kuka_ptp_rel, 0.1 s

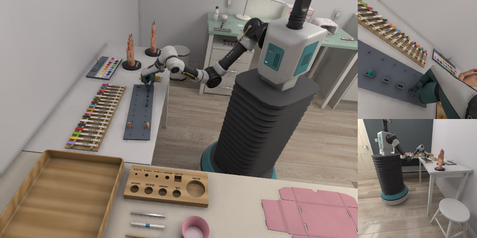R joints 32 14 99 -9 -94 35, 553 -375 820, 0 0 -100, 77 -64 0, 0, tips 15 38 125, 17 52 126, 7 44 74, -10 40 66, -22 39 59. Torso joints 247. Base. Camera 1004 558 1516, -44 -60 -66, -85 53 8

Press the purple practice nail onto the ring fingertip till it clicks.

PTP_REL {A1 0.05, A2 0.00, A3 0.09, A4 0.00, A5 -0.12, A6 -0.03}
SET_thumb({thumb_x -0.1, thumb_y 1.9, thumb_z -0.5})
SET_index({index_x 0.1, index_y -0.9, index_z -0.4})
